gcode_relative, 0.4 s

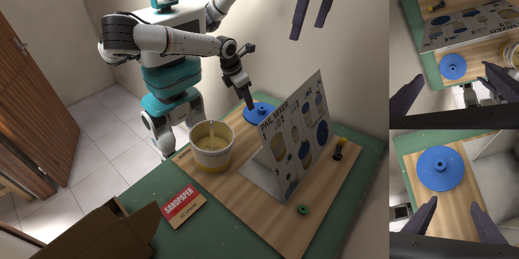R 436 90 171, 14 38 -92, 94 -35 0, 70. L 536 211 434, 0 0 -100, 0 -100 0, 128. Camera 831 -446 657, -59 41 -70, 62 78 -7

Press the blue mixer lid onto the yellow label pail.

T1 G91 G1 X-5.0 Y83.0 Z-46.0 A0.4 B0.1 C10.6 S69.7
